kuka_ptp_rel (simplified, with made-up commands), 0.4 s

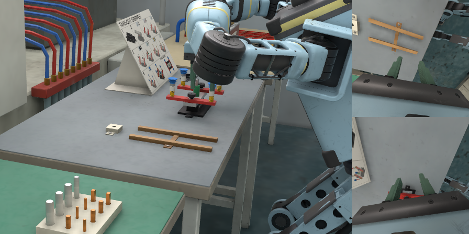R joints 129 62 -94 117 -84 92 -56, 451 -298 134, 0 1 -100, -94 -35 0, 46. L joints 127 58 -79 134 105 -100 -8, 362 228 184, 0 0 -100, -100 -8 0, 43. Torso joints 370. Base. Camera 68 1643 581, 24 -92 -32, -96 -27 6

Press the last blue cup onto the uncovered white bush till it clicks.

END
